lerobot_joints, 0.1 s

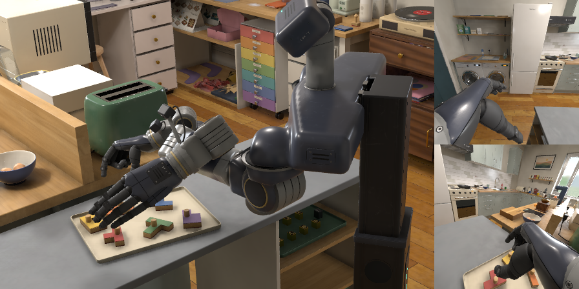R joints -2 34 -12 102 12 -75 32, 588 -41 190, 29 49 -82, 96 -11 27, 38, tips 15 8 125, 15 78 126, 6 44 74, -10 40 66, -21 39 59. L joints -28 90 39 141 -70 -98 -15, 355 374 361, 68 1 -74, -23 -95 -22, 96, tips 15 12 123, 21 -106 124, 4 -106 125, -13 -107 122, -28 -104 102. Torso joints 599. Base. Camera -271 1467 1038, 32 -85 -41, -94 -33 -5
{"right_j1.pos": -2.2, "right_j2.pos": 33.6, "right_j3.pos": -11.7, "right_j4.pos": 102.1, "right_j5.pos": 12.3, "right_j6.pos": -74.6, "right_j7.pos": 32.4, "right_grip.pos": 40, "right_thumb_x.pos": 15.3, "right_thumb_y.pos": 7.9, "right_thumb_z.pos": 124.7, "right_index_x.pos": 15.2, "right_index_y.pos": 78.2, "right_index_z.pos": 125.6, "right_middle_x.pos": 6.1, "right_middle_y.pos": 43.8, "right_middle_z.pos": 74.3, "right_ring_x.pos": -9.6, "right_ring_y.pos": 40.3, "right_ring_z.pos": 66.2, "right_little_x.pos": -21.4, "right_little_y.pos": 38.6, "right_little_z.pos": 59.4, "left_j1.pos": -27.9, "left_j2.pos": 89.6, "left_j3.pos": 39.0, "left_j4.pos": 140.6, "left_j5.pos": -69.7, "left_j6.pos": -98.5, "left_j7.pos": -14.7, "left_grip.pos": 100, "left_thumb_x.pos": 15.0, "left_thumb_y.pos": 12.0, "left_thumb_z.pos": 123.1, "left_index_x.pos": 21.1, "left_index_y.pos": -105.6, "left_index_z.pos": 124.2, "left_middle_x.pos": 4.0, "left_middle_y.pos": -106.2, "left_middle_z.pos": 125.3, "left_ring_x.pos": -12.6, "left_ring_y.pos": -106.9, "left_ring_z.pos": 121.5, "left_little_x.pos": -28.2, "left_little_y.pos": -104.4, "left_little_z.pos": 102.2, "t1.pos": 598.7, "forward.pos": 0.0, "left.pos": 0.0, "turn_left.pos": 0.0}

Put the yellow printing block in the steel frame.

{"right_j1.pos": -1.7, "right_j2.pos": 35.0, "right_j3.pos": -10.8, "right_j4.pos": 96.4, "right_j5.pos": 14.4, "right_j6.pos": -72.4, "right_j7.pos": 31.5, "right_grip.pos": 29, "right_thumb_x.pos": 15.3, "right_thumb_y.pos": 18.0, "right_thumb_z.pos": 124.7, "right_index_x.pos": 15.2, "right_index_y.pos": 73.4, "right_index_z.pos": 125.6, "right_middle_x.pos": 6.1, "right_middle_y.pos": 43.8, "right_middle_z.pos": 74.2, "right_ring_x.pos": -9.7, "right_ring_y.pos": 40.1, "right_ring_z.pos": 67.0, "right_little_x.pos": -21.0, "right_little_y.pos": 38.8, "right_little_z.pos": 59.6, "left_j1.pos": -27.9, "left_j2.pos": 89.6, "left_j3.pos": 39.0, "left_j4.pos": 140.6, "left_j5.pos": -69.7, "left_j6.pos": -98.5, "left_j7.pos": -14.8, "left_grip.pos": 100, "left_thumb_x.pos": 15.0, "left_thumb_y.pos": 11.9, "left_thumb_z.pos": 123.1, "left_index_x.pos": 21.1, "left_index_y.pos": -105.6, "left_index_z.pos": 124.2, "left_middle_x.pos": 4.0, "left_middle_y.pos": -106.2, "left_middle_z.pos": 125.3, "left_ring_x.pos": -12.6, "left_ring_y.pos": -106.9, "left_ring_z.pos": 121.5, "left_little_x.pos": -28.2, "left_little_y.pos": -104.4, "left_little_z.pos": 102.2, "t1.pos": 598.7, "forward.pos": -0.2, "left.pos": -0.1, "turn_left.pos": 0.0}
